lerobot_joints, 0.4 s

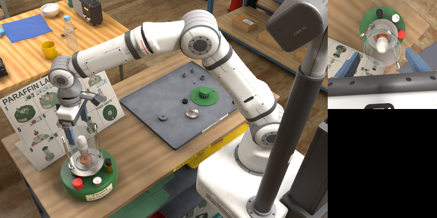R joints -52 31 83 0 67 11, 425 465 275, -1 0 -100, -65 76 0, 94. Torso joints 559. Base. Camera -321 721 1074, 56 -45 -69, -63 -78 0
{"j1.pos": -51.8, "j2.pos": 31.0, "j3.pos": 82.6, "j4.pos": 0.3, "j5.pos": 66.8, "j6.pos": 11.4, "grip.pos": 85, "t1.pos": 558.6, "forward.pos": 0.0, "left.pos": 0.0, "turn_left.pos": 0.0}

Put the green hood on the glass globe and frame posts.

{"j1.pos": -48.0, "j2.pos": 23.5, "j3.pos": 84.9, "j4.pos": 0.3, "j5.pos": 72.2, "j6.pos": 11.0, "grip.pos": 78, "t1.pos": 558.4, "forward.pos": 0.1, "left.pos": 0.0, "turn_left.pos": 0.0}
